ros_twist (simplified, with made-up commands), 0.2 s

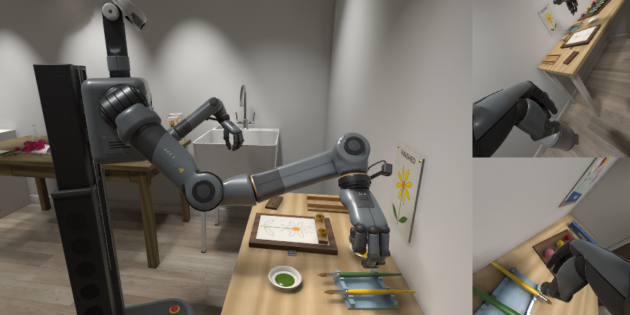R 561 -557 124, 0 1 -100, -25 -97 -1, 28, tips 17 25 124, 26 69 124, 6 69 124, -13 40 67. L 491 362 140, 0 -1 -100, -64 77 -1, 14, tips 16 -31 124, 25 -62 125, 6 -62 125, -14 -62 121. Base. Camera 176 -990 487, 23 93 -28, 97 -24 -2

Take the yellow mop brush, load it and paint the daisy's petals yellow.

right_twist: {linear: {x: 0.005, y: 0.003, z: -0.032}, angular: {x: 0.00, y: 0.00, z: 0.00}}
right_gripper: {position: 0.028}
right_thumb: {thumb_x: 0.000, thumb_y: 0.000, thumb_z: 0.000}
right_index: {index_x: 0.000, index_y: 0.000, index_z: 0.000}
right_middle: {middle_x: 0.000, middle_y: 0.000, middle_z: 0.000}
right_ring: {ring_x: 0.000, ring_y: 0.000, ring_z: 0.000}
left_twist: {linear: {x: 0.000, y: 0.000, z: 0.000}, angular: {x: 0.00, y: 0.00, z: 0.00}}
left_gripper: {position: 0.014}
left_thumb: {thumb_x: 0.000, thumb_y: 0.000, thumb_z: 0.000}
left_index: {index_x: 0.000, index_y: 0.000, index_z: 0.000}
left_middle: {middle_x: 0.000, middle_y: 0.000, middle_z: 0.000}
left_ring: {ring_x: 0.000, ring_y: 0.000, ring_z: 0.000}
cmd_vel: {linear: {x: 0.000, y: 0.000}, angular: {z: 0.00}}
